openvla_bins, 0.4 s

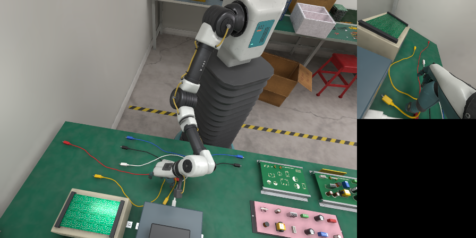R -74 266 791, -13 67 73, -93 -34 15, 55, tips 15 0 125, 15 97 125, 6 44 75, -10 40 66, -21 39 60. Base. Camera 870, 8 -62 -78

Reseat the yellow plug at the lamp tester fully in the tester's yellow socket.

134 118 129 130 91 90 77 128 139 128 128 114 128 128 128 128 128 128 128 128 128 128 128 128 128
